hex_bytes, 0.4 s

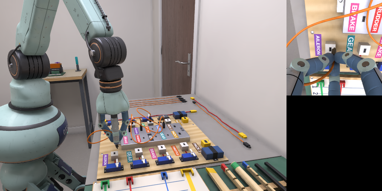R -93 292 494, 0 100 0, 95 0 -31, 1, tips 0 -9 146, 8 3 147, -7 4 147. Base. Camera 367, -1 31 95, 100 4 0

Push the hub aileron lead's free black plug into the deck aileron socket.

7B375E7F18018009EEFFF800800800800800800800800800800800800
